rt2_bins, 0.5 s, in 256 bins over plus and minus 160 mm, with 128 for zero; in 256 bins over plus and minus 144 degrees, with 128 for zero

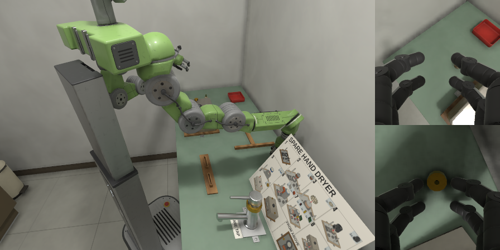R 573 -444 22, 0 0 -100, 38 -93 0, 35, tips 18 -26 147, 18 25 146, -18 26 146, -18 -26 146. L 624 370 319, 69 14 -71, 20 -98 0, 34, tips 19 25 146, 18 -25 146, -18 -25 146, -18 25 147. Base. Camera -230 -743 807, 49 65 -58, 76 -64 -8

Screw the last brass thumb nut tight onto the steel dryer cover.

0 128 128 125 128 128 128 183 128 128 128 128 128 128 128 128 128 128 128 128 128 128 128 128 128 128 187 128 128 128 128 128 128 128 128 128 128 128 128 128 128 128
